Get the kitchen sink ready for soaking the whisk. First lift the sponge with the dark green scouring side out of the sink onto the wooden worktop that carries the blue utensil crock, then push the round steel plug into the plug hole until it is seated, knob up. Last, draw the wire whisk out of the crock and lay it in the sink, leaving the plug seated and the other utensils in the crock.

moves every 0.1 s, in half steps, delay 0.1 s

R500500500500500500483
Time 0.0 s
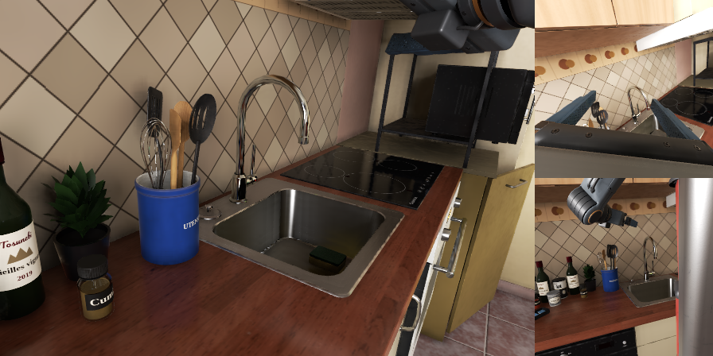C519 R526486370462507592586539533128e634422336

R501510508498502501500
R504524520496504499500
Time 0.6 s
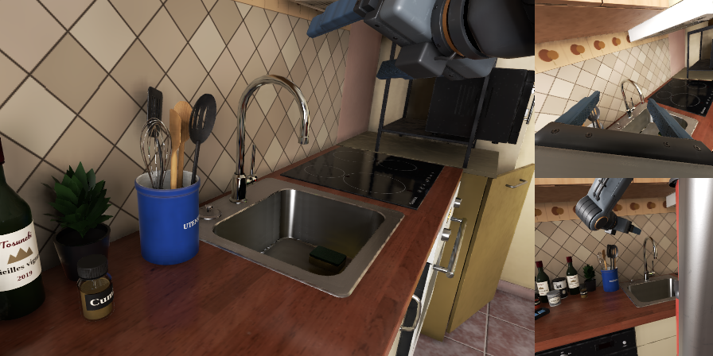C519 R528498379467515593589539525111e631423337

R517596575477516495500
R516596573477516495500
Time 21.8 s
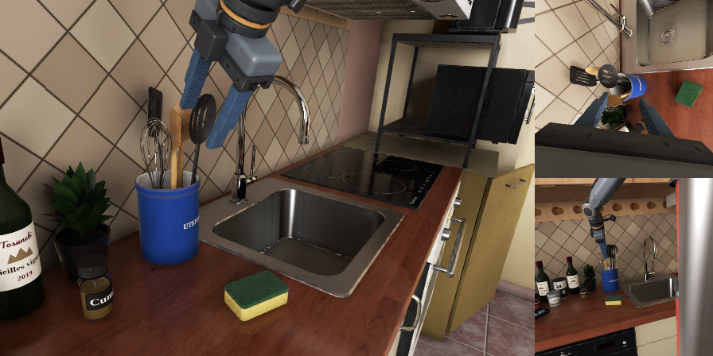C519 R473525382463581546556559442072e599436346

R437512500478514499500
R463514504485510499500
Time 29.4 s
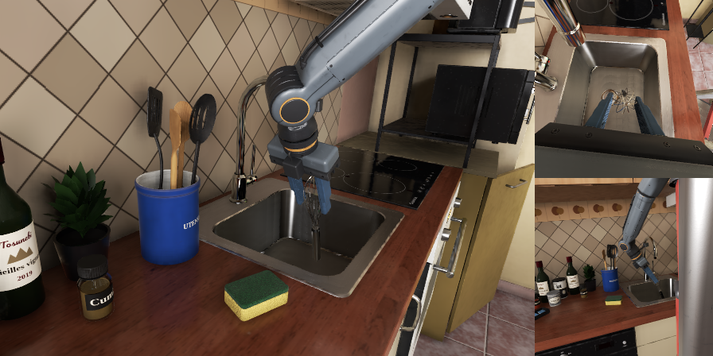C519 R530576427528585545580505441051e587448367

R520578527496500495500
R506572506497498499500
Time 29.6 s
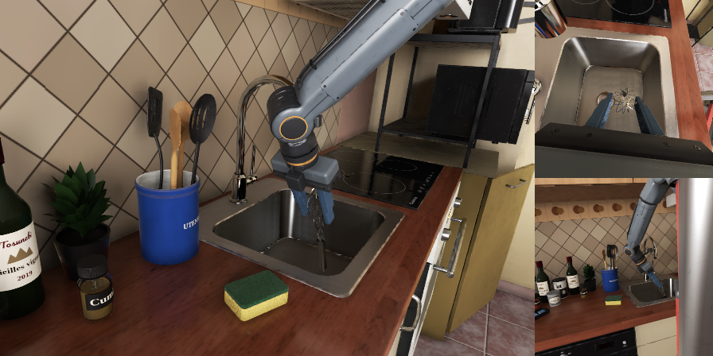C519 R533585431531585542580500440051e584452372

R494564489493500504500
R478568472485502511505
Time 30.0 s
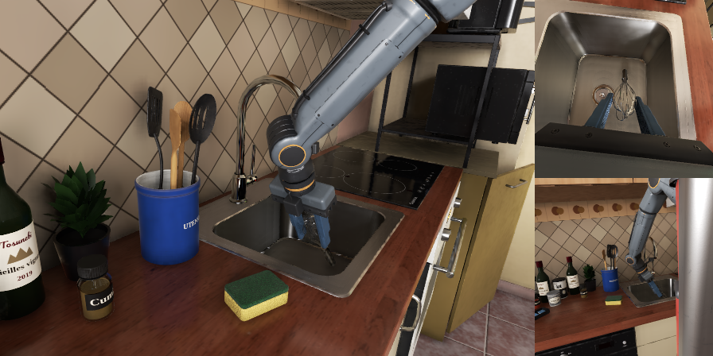C519 R531599428528589536580500440051e579459375

R465578453474500522500
R470578460474500522500
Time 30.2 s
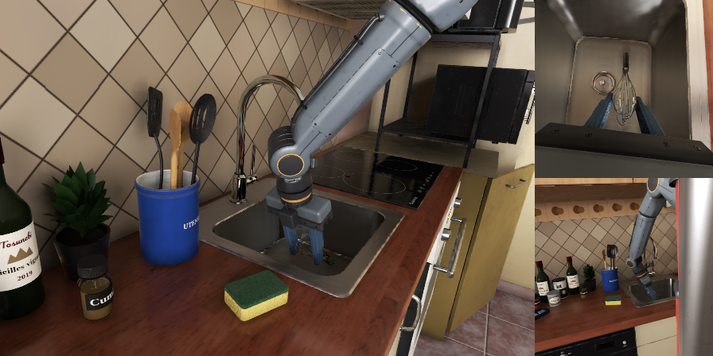C519 R527607423521594528580500440051e577461376

R474578467474500522500
R481570475475500521500
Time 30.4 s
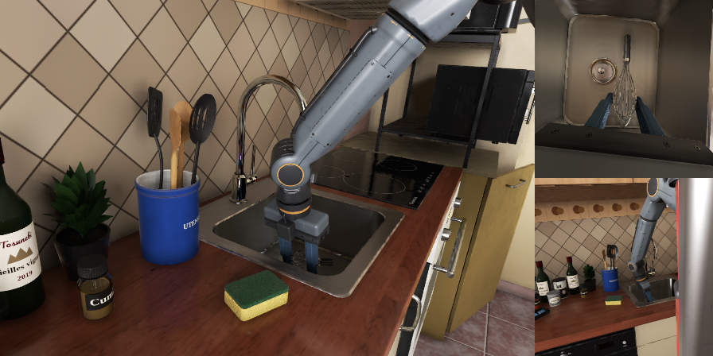C519 R524615419514597520580500440051e575464378

R485560482480500517500
R492548488487500511500
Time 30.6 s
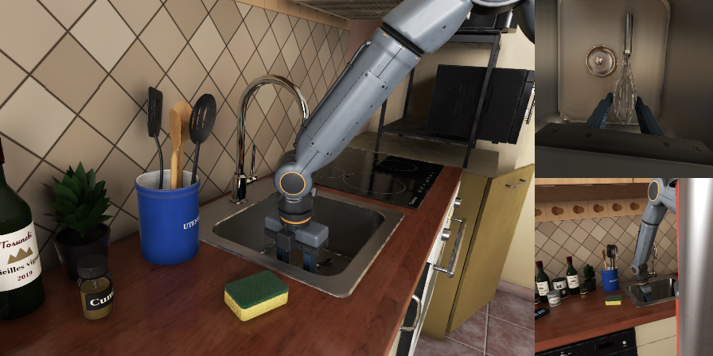C519 R522623417508599512580501440051e574468381

R496536495491500505500
R499518498
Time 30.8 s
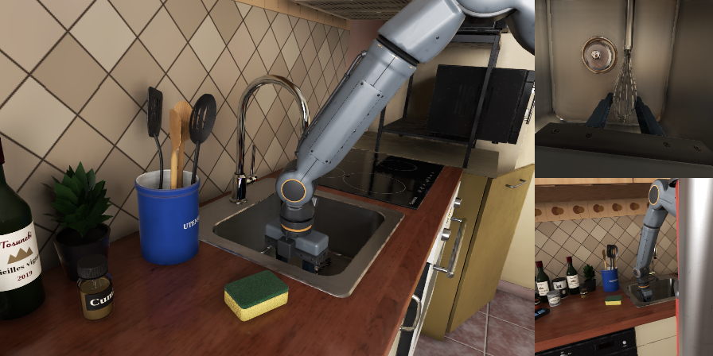C519 R521627416505600508580501440051e573470383

hold
hold
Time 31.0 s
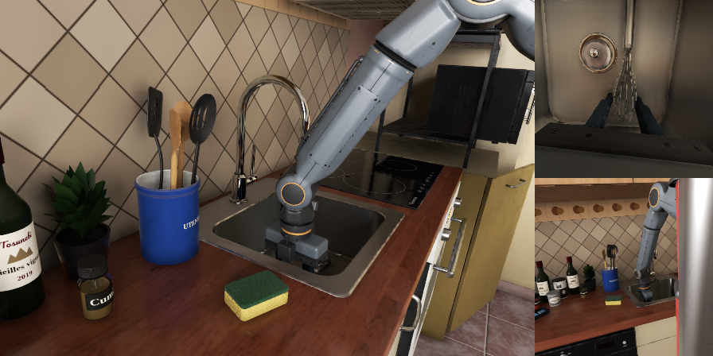C519 R521629415504600507580500440051e573472384

hold
hold
R500498500500500500523
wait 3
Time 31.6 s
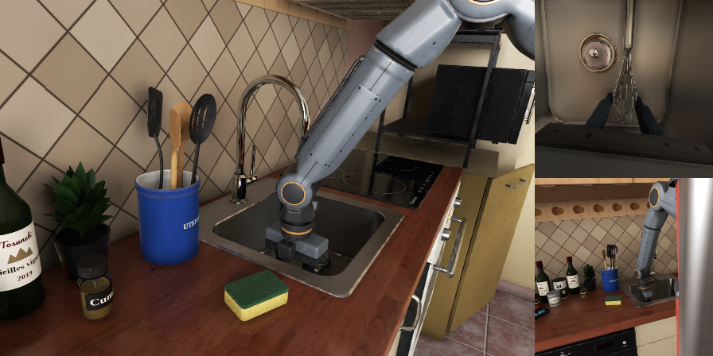C519 R521629415504600506580500440051e573472384

hold
hold
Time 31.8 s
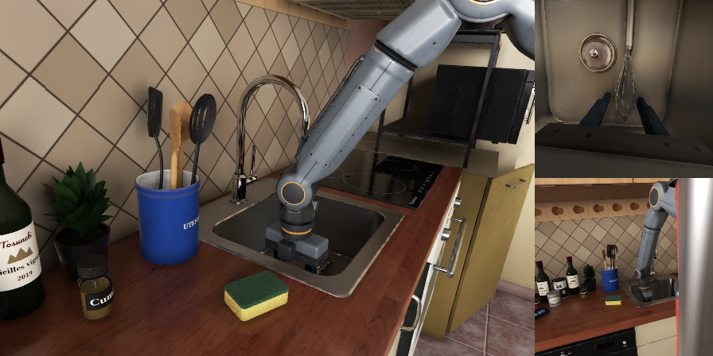C519 R521629415504600506580500440073e573472384

hold
hold
R498486501
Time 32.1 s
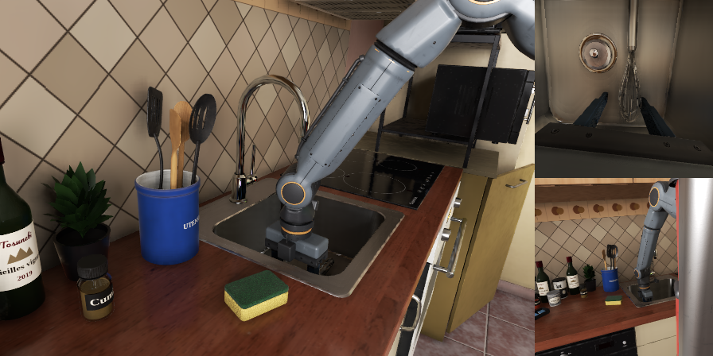C519 R521629415504600506580500440074e573472384

R497468499
R499442498501500502500
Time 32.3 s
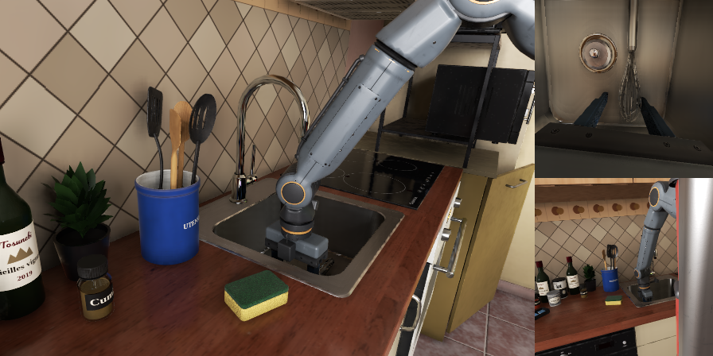C519 R521628415504600506580500440074e573471384

R501422497
R501406497503500503500
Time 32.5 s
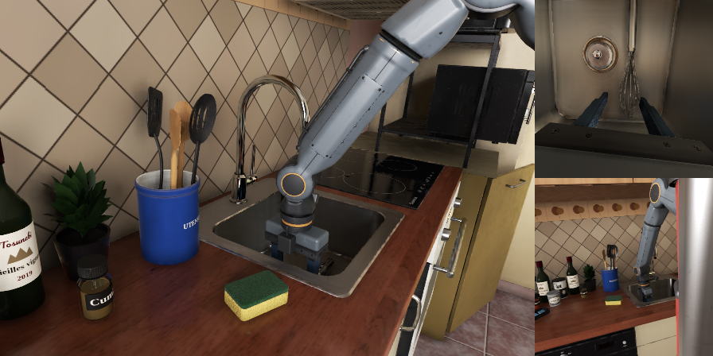C519 R521623415504600507580501440074e575468383

R499404498504500505500
R502400499505500509500
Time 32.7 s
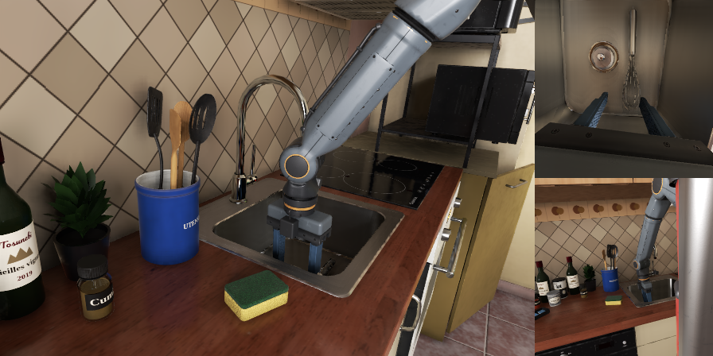C519 R521613415503600508580503440074e580461380

R503400501508500512500
R504404501508500512500
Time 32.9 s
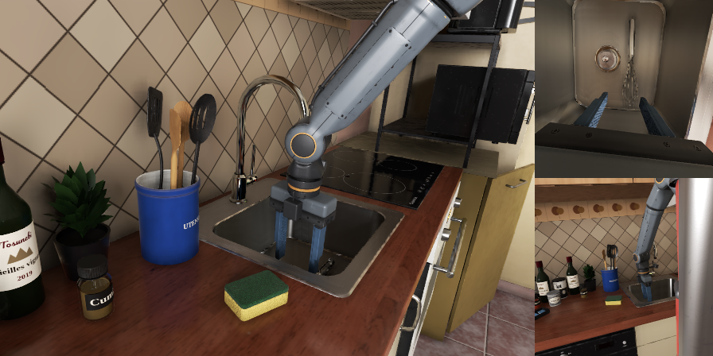C519 R521603415499600509580506440074e585454378

R504410499508500512500
R503430501505500509500
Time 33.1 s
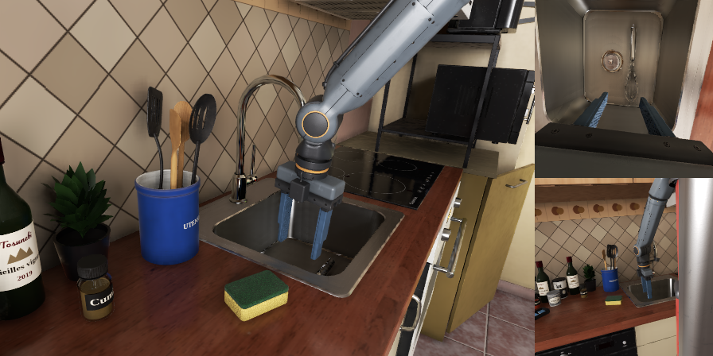C519 R522592415495599513579512440074e592446374

R502452499504500507500
R500480500
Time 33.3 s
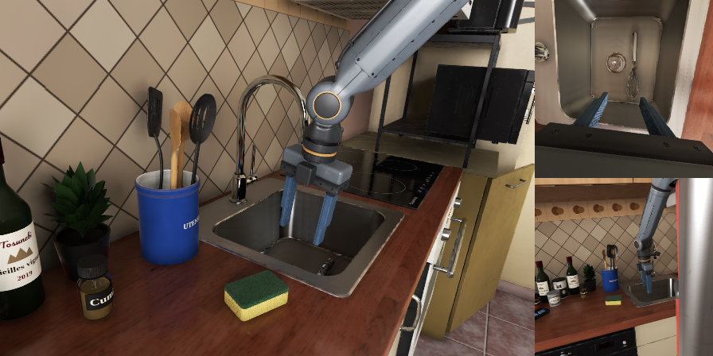C519 R522584415491598515579517441074e597441371

hold
R500500500
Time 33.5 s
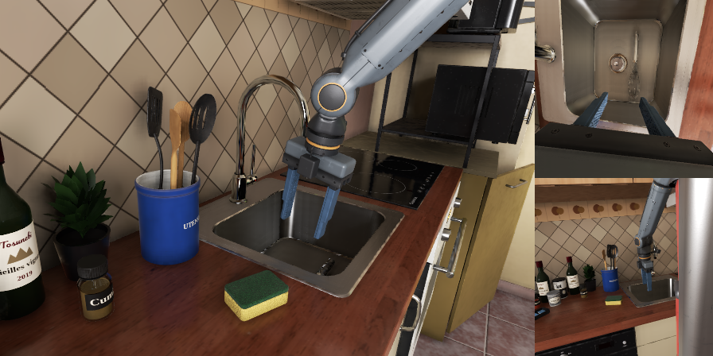C519 R522581415489598516579518441074e599440370

hold
hold
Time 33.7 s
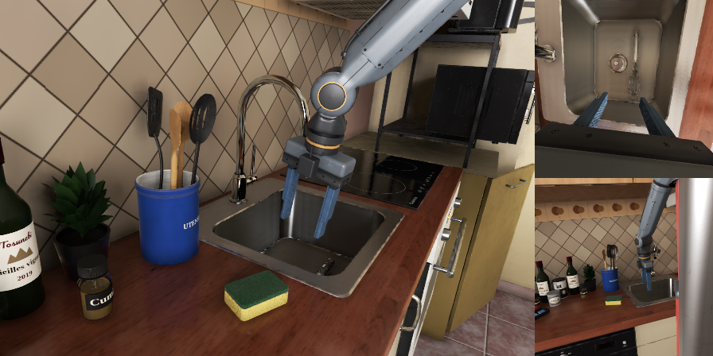C519 R522581415489598516579518441074e599440370

hold
hold
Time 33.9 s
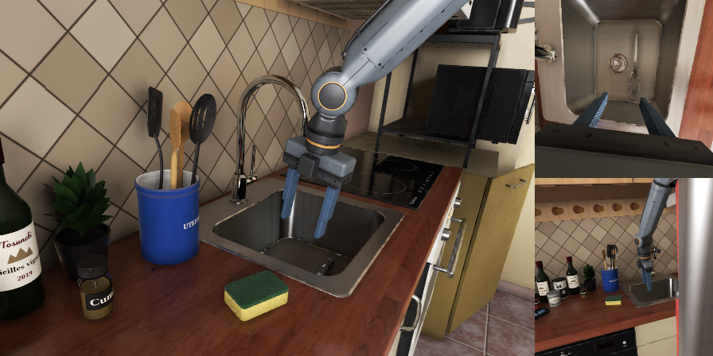C519 R522581415489598516579518441074e599440370

hold
hold
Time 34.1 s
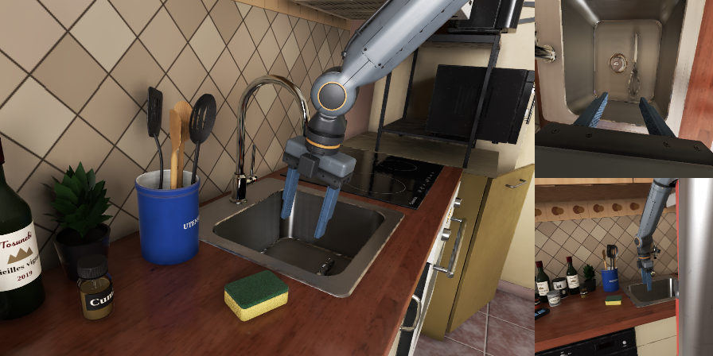C519 R522581415489598516579518441074e599440370

hold
hold
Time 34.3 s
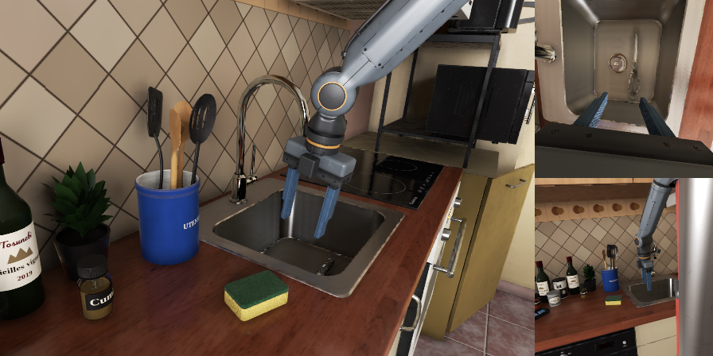C519 R522581415489598516579518441074e599440370

done
